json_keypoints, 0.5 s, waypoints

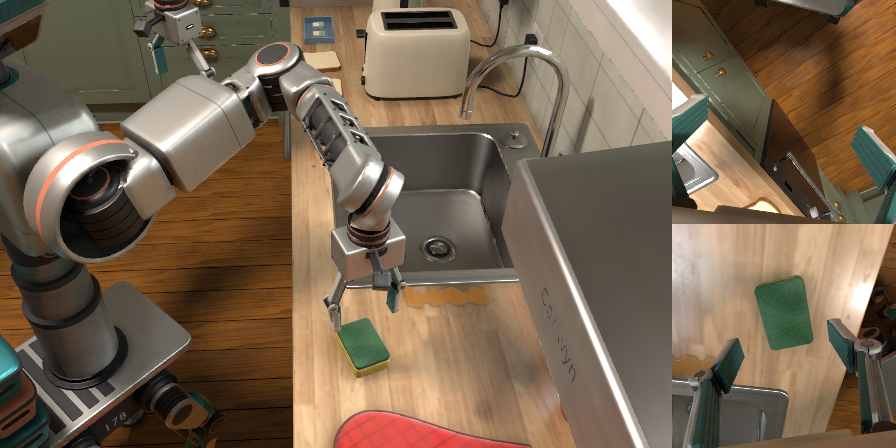R 277 -644 106, 0 0 -100, -90 43 0, 92. L 418 -27 223, 0 0 -100, 0 100 0, 144. Camera -287 -1087 962, 55 49 -68, 67 -74 0
{"right": {"points": [277.8, -643.9, 226.2, 328.1, -667.6, 106.0, 226.8, -619.8, 106.3]}, "left": {"points": [417.9, -27.3, 343.1, 418.0, 54.6, 223.1, 418.0, -109.4, 223.1]}}

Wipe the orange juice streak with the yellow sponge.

{"right": {"points": [274.1, -644.3, 193.7, 324.9, -667.8, 73.7, 223.1, -620.9, 73.7]}, "left": {"points": [418.0, -27.5, 342.9, 418.0, 54.5, 222.9, 418.0, -109.5, 222.9]}}
